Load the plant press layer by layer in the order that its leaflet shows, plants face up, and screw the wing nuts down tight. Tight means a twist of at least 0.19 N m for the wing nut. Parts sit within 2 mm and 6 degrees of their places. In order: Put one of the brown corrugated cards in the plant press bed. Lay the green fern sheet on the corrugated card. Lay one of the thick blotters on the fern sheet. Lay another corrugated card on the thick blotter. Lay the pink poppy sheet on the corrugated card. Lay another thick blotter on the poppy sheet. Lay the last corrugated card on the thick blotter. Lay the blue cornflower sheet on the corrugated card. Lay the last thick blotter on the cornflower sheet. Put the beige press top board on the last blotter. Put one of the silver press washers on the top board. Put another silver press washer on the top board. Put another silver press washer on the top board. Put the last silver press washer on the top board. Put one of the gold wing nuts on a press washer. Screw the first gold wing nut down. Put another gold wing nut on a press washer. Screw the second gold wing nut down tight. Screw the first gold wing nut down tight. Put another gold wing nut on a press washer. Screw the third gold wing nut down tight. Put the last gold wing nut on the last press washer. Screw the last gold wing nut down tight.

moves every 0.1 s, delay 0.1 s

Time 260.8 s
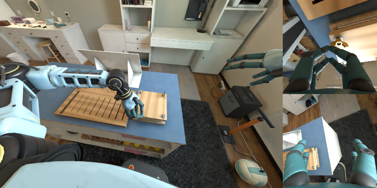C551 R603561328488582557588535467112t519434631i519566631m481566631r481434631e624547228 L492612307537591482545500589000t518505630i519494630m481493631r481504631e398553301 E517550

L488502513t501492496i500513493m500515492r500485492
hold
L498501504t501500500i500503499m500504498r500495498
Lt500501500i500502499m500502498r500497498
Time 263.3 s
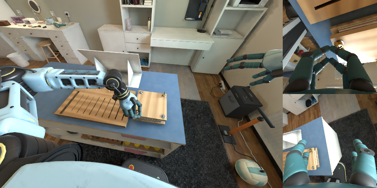C551 R603561328488582557588535467112t519434631i519566631m481566631r481434631e624547228 L491612309536591482545500589000t518505630i519494630m481493630r481504630e397554300 E517550

L504502530t501474482i500537469m500538469r500462467e512494510
L514501528i500537468m500538468r500462467e519495516
L521501521i500538467m500539467r500462466e523496518
L525500510m500538467
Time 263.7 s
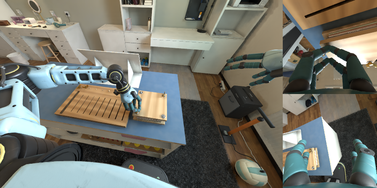C551 R603561328488582557588535467112t519434631i519566631m481566631r481434631e624547228 L493613317536591481545501589000t519504629i519495630m481494630r481503630e402553303 E517550

L524501497t500481487i500531475m500532475r500469474
L518501485t500487491i500524483m500524483r500476482
L510501475t500493495i500515490m500516490r500484489
L498501469t500499499i500505497m500506496r500494496
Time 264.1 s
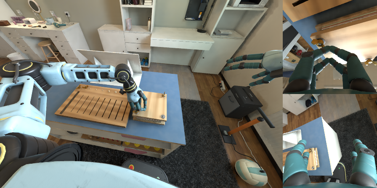C551 R603562328488582557588535467112t519434631i519566631m481566631r481434631e624547228 L500613315536592482545500589000t519506628i519495629m481494629r481504629e406553307 E517550

L489501469t500503502i500497501m500499500r500501500
L482501475t500505502i500495503m500496502r500505502
L481501484m500496502
L484501493t500501501i500498501
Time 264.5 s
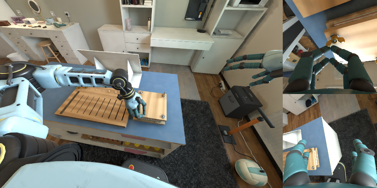C551 R603562328488582557588535467112t519434631i519566631m481566631r481434631e624547228 L495613307536591482545500590004t519511631i519491631m481490631r481508631e401553303 E517550

L488500499i500501500m500500501r500500501
L493495500t500498500i500502500r500499500
L496490501500498501500t500496500i500503500m500503500r500498500
L497484501498491504500t500493496i500511495m500511494r500489494
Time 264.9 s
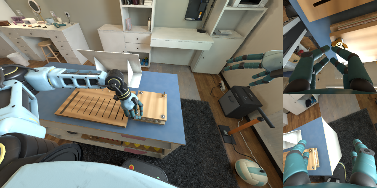C551 R603562328488582557588535467112t519434631i519566631m481566631r481434631e624547228 L493611307536591482545500590001t518510631i519493631m481490631r481508631e399553301 E517550

L498483503497482508500t500490494i500515491m500516491r500484491
L498485505495471514500t500497497i500506495m500507495r500493495e511482508
L498489507494462518500t500506501i500493500m500495500r500506500
L497494508494456520500t500510502i500487502m500489502r500513502
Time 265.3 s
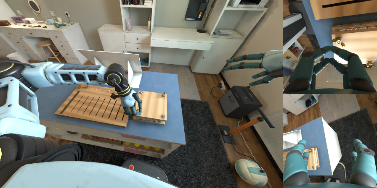C551 R603561328488582557588535467112t519434631i519566631m481566631r481434631e624547228 L492606308529595486519508598000t518509629i519495629m481492629r481506629e401549303 E517550

L497497508496453520500i500488503r500512502
L498502508498451519500i500492502
L499506508500451518500
L500510508502453516500t500499500i500499500m500499500r500501500
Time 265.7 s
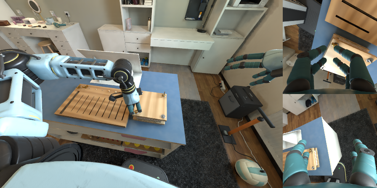C551 R603561328488582557588535467112t519434631i519566631m481566631r481434631e624547228 L491606312511599494458510590018t518517631i519483631m481483631r481518631e408544307 E517550

L501511508503458514500t500499500e525486511
L501510506503467510500r500499500e521488508
L501507504503477507500m500501500e515492506
Li500501500r500499500e508496503
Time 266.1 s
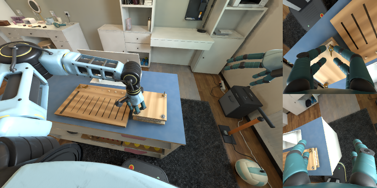C551 R603561328488582557588535467112t519434631i519566631m481566631r481434631e624547228 L491609314500600500428501570017t518516631i519483631m481483631r481517631e416541310 E517550

Lr500499500
hold
hold
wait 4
L499505499
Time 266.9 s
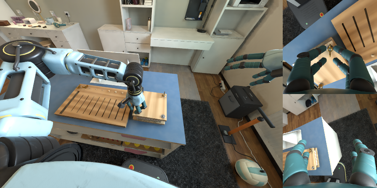C551 R603561328488582557588535467112t519434631i519566631m481566631r481434631e624547228 L492609314500600500427500568016t518516631i519484631m481484631r481516631e417541311 E517550

L499509499500499500500
L499514500
L499517500500499499500
L499517500
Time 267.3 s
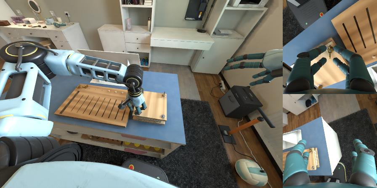C551 R603561328488582557588535467112t519434631i519566631m481566631r481434631e624547228 L492612314500600500426500567016t518516631i519484631m481484631r481516631e417542311 E517550

L499514500t500495500i500505500m500505500r500495500
hold
Lt500495500i500505500m500505500r500495500
L499502499t500495500i500505500m500505500r500495500
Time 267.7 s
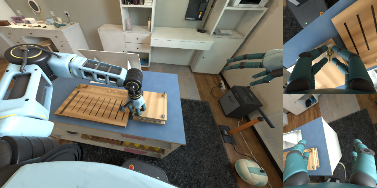C551 R603561328488582557588535467112t519434631i519566631m481566631r481434631e624547228 L492616314500600500426500567007t518512631i519489631m481488631r481512631e417544311 E517550

Lt500495500i500505500m500505500r500495500
Lt500495500i500505500m500505500r500495500
Lt500501500i500501500m500501500r500498500
Lt500489494i500518491m500518491r500483491
Lt500477486i500534476m500533477r500467477
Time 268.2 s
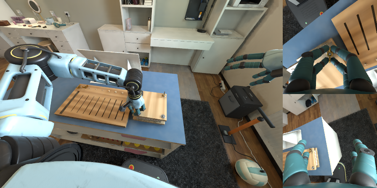C551 R603561328488582557588535467112t519434631i519566631m481566631r481434631e624547228 L491616314500600500426500567000t518508630i519493631m481492631r481507631e417544311 E517550

Lt500470479i500542463m500542464r500459464
L499500499500502500500
L499500499500513500500
L499501499500527500500t500472481m500540465
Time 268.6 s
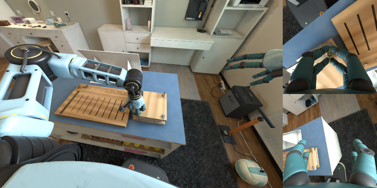C551 R603561328488582557588535467112t519434631i519566631m481566631r481434631e624547228 L491616314500600500428500569000t518506630i519493631m481493630r481506630e417544311 E517550

L499501499500547500500
L499501500500562500500e500498500
L499501500500572500500
L499501500501577500500
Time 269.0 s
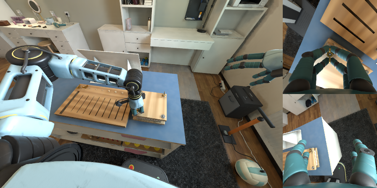C551 R603561328488582557588535467112t519434631i519566631m481566631r481434631e624547228 L491616314500600499490501599000t518506630i519493631m481493630r481506630e417544312 E517550

L499501500501578500500
L499501500501578500500
L499501500500578500500e500499500
L499501500500578500500
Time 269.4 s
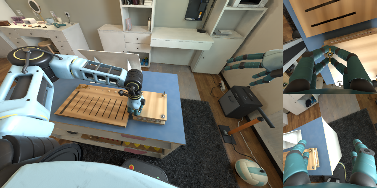C551 R603561328488582557588535467112t519434631i519566631m481566631r481434631e624547228 L492616314500600500570501572000t518506630i519493631m481493630r481506630e417546312 E517550

L499501501500578500500
L499501501500578500500
L499501501500578499500e498498499
L499501501500578499500
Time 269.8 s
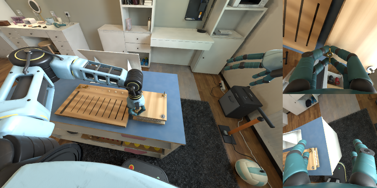C551 R603561328488582557588535467112t519434631i519566631m481566631r481434631e624547228 L491616314499600499600501504000t518506630i519493631m481493630r481506630e417546312 E517550

L499501501500578499500
L500501501500579499500
L500501501500579499500e501500500
L500501501500578499500
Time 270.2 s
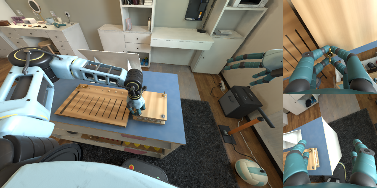C551 R603561328488582557588535467112t519434631i519566631m481566631r481434631e624547228 L491616314500600500559500419000t518506630i519494631m481493630r481506630e417546312 E517550

L500501501500578499500
L500501501500578500500
L501501500500578500500e499497500
L501501500500578500500
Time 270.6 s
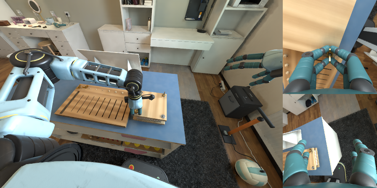C551 R603561328488582557588535467112t519434631i519566631m481566631r481434631e624547228 L491616314499600500487500401000t518507630i519494631m481493630r481507630e417547312 E517550

L501501500500578499500
L501501500500577499500
L500501500500568499500
L500501500500555500500e500498500
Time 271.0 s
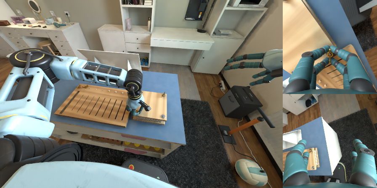C551 R603561328488582557588535467112t519434631i519566631m481566631r481434631e624547228 L491616314500600500413500451000t518507630i519494631m481493630r481506630e416547312 E517550

L500501499500535500500
hold
hold
hold
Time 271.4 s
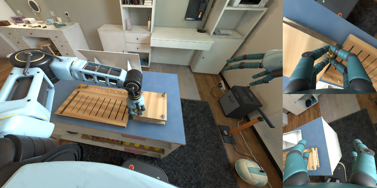C551 R603561328488582557588535467112t519434631i519566631m481566631r481434631e624547228 L491616314500600500404500471000t518506630i519494631m481493630r481506630e416547312 E517550

Lt500473482
hold
Lt500485492i500524485m500524485r500476485
Lt500499500i500499500m500499500r500499500
Lt500502500i500498500m500498500r500502500
L500501499t500504500i500496500m500496500r500504500
Lt500507500i500493500m500493500r500507500
Lt500508500i500493500m500493500r500508500
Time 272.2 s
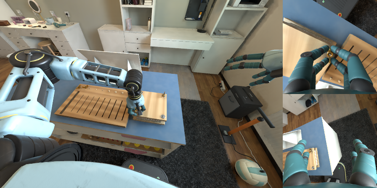C551 R603561328488582557588535467112t519434631i519566631m481566631r481434631e624547228 L491616314500600500404500472005t518510630i519490631m481490631r481510631e416547312 E517550

Lt500504501i500495500m500495500r500505500
Li500498500m500498500
L499498500500498500500
L499493500500494500500
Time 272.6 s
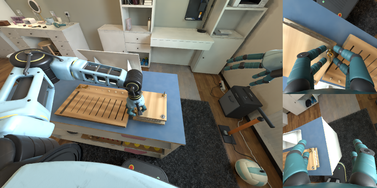C551 R603561328488582557588535467112t519434631i519566631m481566631r481434631e624547228 L491616314500600500404500472016t518516631i519484631m481484631r481516631e416547312 E517550

L499488500500485500500
L499487499500475500500
L499490499500461500500
L499494499500445500500e501493499
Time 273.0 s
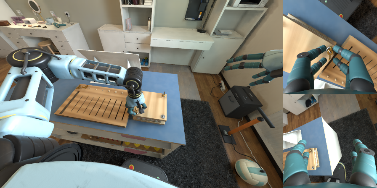C551 R603561328488582557588535467112t519434631i519566631m481566631r481434631e624547228 L491612314500600500414500450016t518516631i519484631m481484631r481516631e416546311 E517550

L500498499500432500500e500492499
L500500499500425500500
L499501499500423500500
L499501500500422500500
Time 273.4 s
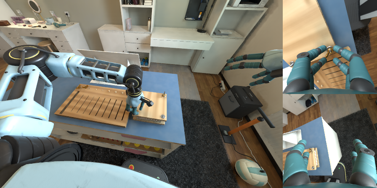C551 R603561328488582557588535467112t519434631i519566631m481566631r481434631e624547228 L492611314500600500474500403016t518516631i519484631m481484631r481516631e416544311 E517550

L499501500500422500500
L499501499500421500500e501493499
L499501499500421500500
L499500499500422500500
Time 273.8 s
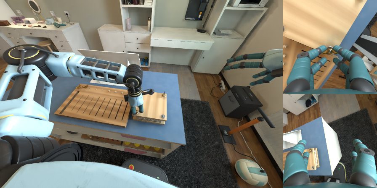C551 R603561328488582557588535467112t519434631i519566631m481566631r481434631e624547228 L491611314500600500557500418016t518516631i519484631m481484631r481516631e416543311 E517550

L500500499500422500500
L499501499500422500500
L499503499500429500500e503496500
L499506499500443500500
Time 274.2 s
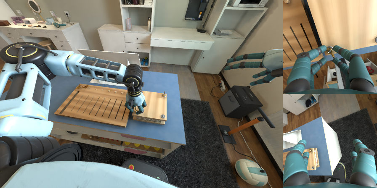C551 R603561328488582557588535467112t519434631i519566631m481566631r481434631e624547228 L491611314500600500598500480016t518516631i519484631m481484631r481516631e416542311 E517550

L499509499500460501500
L499512499500476501500
L499513499500487500500t500497499i500503499m500503499r500497499
L500511500t500492497i500512496m500511496r500489496
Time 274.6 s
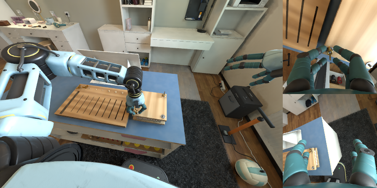C551 R603561328488582557588535467112t519434631i519566631m481566631r481434631e624547228 L491614314499600499597501525015t518516631i519484631m481484631r481516631e417543311 E517550

Lt500495500i500505500m500504500r500496500
Lm500502501r500498501
Lt500499502i500496502m500495502r500500502
Lt500496501m500496501r500498501
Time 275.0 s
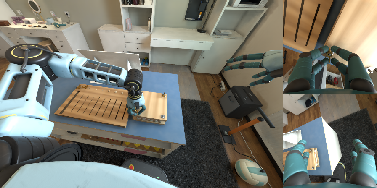C551 R603561328488582557588535467112t519434631i519566631m481566631r481434631e624547228 L492616314500600499596500528005t518509631i519488631m481488631r481511631e417544312 E517550

L499501499t500495500r500496500
Lt500495500r500496500
L499501499500506500500t500499499i500499500r500496500
L499501499500518500500t500494497i500509497m500508497r500493497
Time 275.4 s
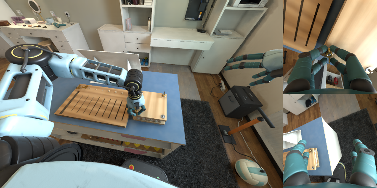C551 R603561328488582557588535467112t519434631i519566631m481566631r481434631e624547228 L492616314500600500596500527004t518506632i519487631m481486631r481508631e417544312 E517550

L498501499500536500500t500482490i500527486m500526487r500476486
L498501499501553500500t500473482i500539472m500538473r500463470e500497499
L498501499501566500500t500471478i500541466m500537470r500460464
L498500500501572500500t500472479i500540467m500536471
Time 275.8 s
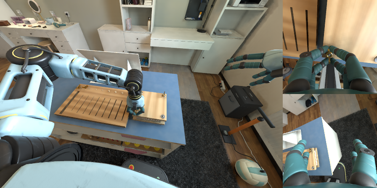C551 R603561328488582557588535467112t519434631i519566631m481566631r481434631e624547228 L492616314500600500595500469000t518503630i519490630m481492629r481505630e417543312 E517550

L498500500500575500500
L498500500500575500500r500461465
L498500500500575500500e500500500
L499500500500575500500
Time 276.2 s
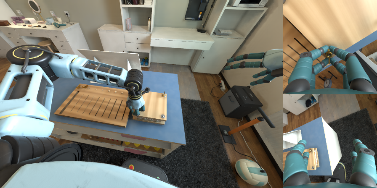C551 R603561328488582557588535467112t519434631i519566631m481566631r481434631e624547228 L491616314499600500551500414000t518503630i519490630m481492629r481505630e417545312 E517550

L499500501500575500500
L499500501500575499500e499498499
L500500501500570499500
L500500501500560499500
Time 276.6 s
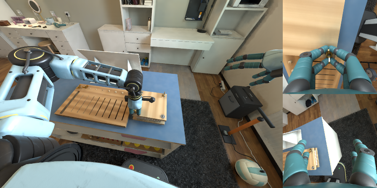C551 R603561328488582557588535467112t519434631i519566631m481566631r481434631e624547228 L491617314500600500472500404000t518503630i519490630m481492629r481506630e417545312 E517550

L501500500500544500500
hold
L501500500500512500500
hold
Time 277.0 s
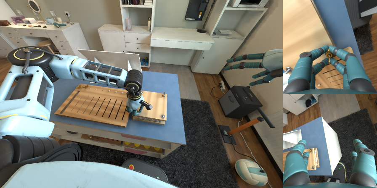C551 R603561328488582557588535467112t519434631i519566631m481566631r481434631e624547228 L491617314499600500438500421000t518503630i519490630m481492629r481506630e417545312 E517550

hold
hold
L502500500500513499500t500473480i500540466r500461464
L502500500500523499500
